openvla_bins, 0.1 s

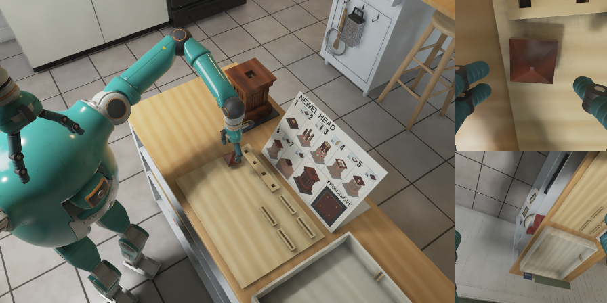R -380 0 786, 23 68 70, 50 -70 51, 126, tips 0 -75 146, 12 74 147, -12 74 147. L 16 -7 1383, -2 57 82, 40 75 -52, 76, tips 0 48 146, 12 -45 146, -12 -45 147. Base. Camera 1194, 0 -60 -80

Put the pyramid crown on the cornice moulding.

128 128 128 128 128 128 255 128 128 128 128 128 128 128 128 128 128 130 130 128 128 128 167 128 128 128 128 128 128 128 128 128 128 128 128
